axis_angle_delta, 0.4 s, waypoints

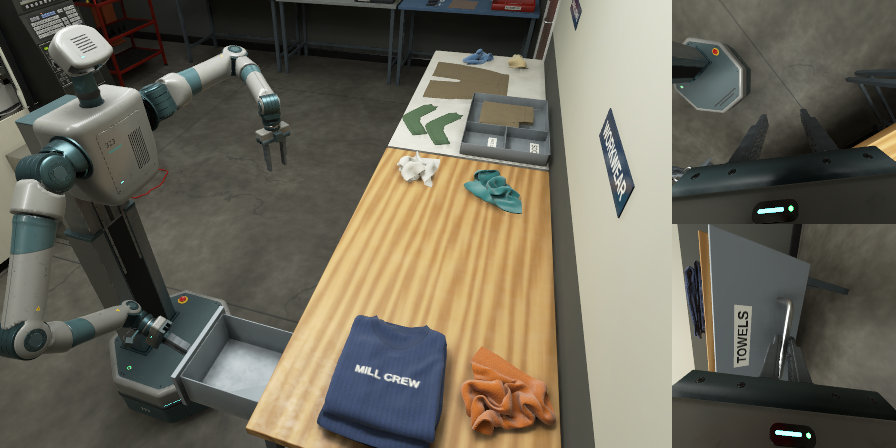R 402 -275 681, 87 0 -49, -49 0 -87, 12. L 397 449 987, 0 0 -100, 50 87 0, 60. Base. Camera 1147 -935 1941, -26 73 -63, 95 33 -2

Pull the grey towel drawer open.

right position: -1.6 -0.1 -0.2; rotation: 0.12 0.98 -0.13 0.5; gripper: 0.0
left position: 0.0 0.0 0.0
base: 0.0 0.0 0.0
